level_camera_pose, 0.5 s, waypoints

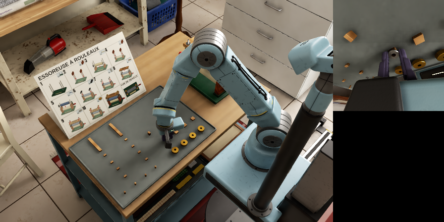R -3 1142 770, 0 100 0, 93 0 36, 21. Base. Camera 1168, 0 78 62, 100 0 0
R499786443500600500593500536021 B500500500

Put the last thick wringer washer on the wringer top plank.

R499736442500600500593500536000
